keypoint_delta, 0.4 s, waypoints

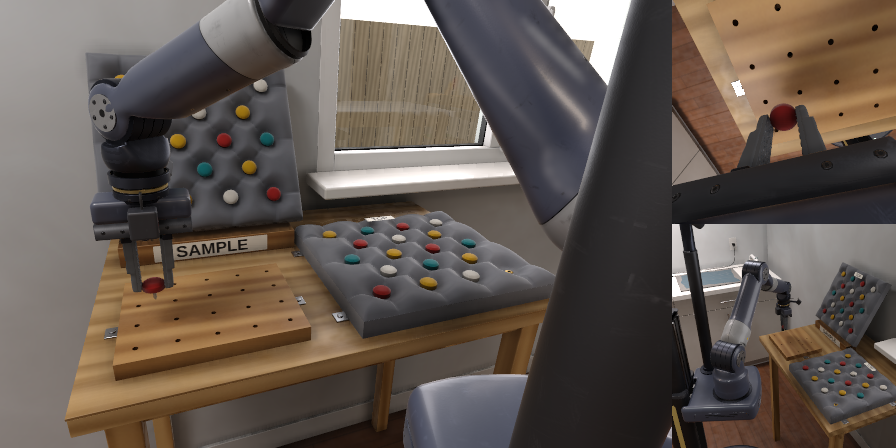R -236 288 491, -1 100 0, 93 1 37, 28. Base. Camera 359, 2 37 93, 100 -5 0

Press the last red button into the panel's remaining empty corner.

R636495545508501502494501497 B500500500
